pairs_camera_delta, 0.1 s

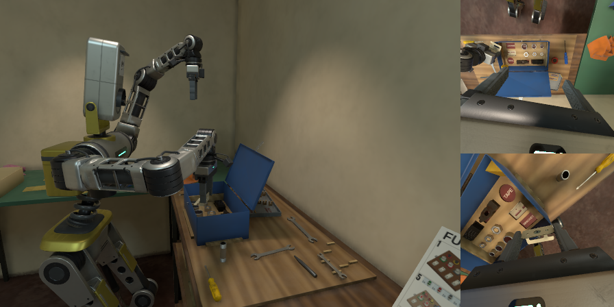R -85 150 943, -2 98 22, -22 21 -95, 63. L -153 -238 1109, -2 98 22, -6 -22 97, 110. Base. Camera 549, 2 -98 -22

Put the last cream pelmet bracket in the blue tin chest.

R: position x=-2 y=-3 z=+24 rotation rx=+0.2 ry=-8.8 rz=-2.0 grip=-10 | L: position x=+0 y=+0 z=+0
